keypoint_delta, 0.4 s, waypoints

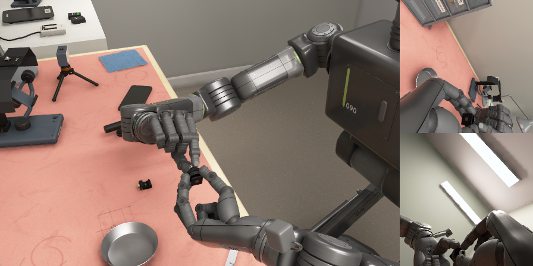R -14 394 462, 32 24 -91, 35 -93 -12, 1, tips 15 35 125, 16 59 126, 7 44 74, -10 41 66, -21 39 60. L -6 401 434, -33 -23 92, 84 -51 18, 14, tips 16 -30 124, 24 -58 126, 7 -61 125, -10 -43 56, -22 -42 51. Camera 616, 0 58 81, 100 0 0

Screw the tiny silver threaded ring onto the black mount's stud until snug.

R500500500502495500499504501t501512496i502489496m500500499r500500498l500500499 L500500500488507497512493503t501475491i497513495m498512495r499501500l500500500
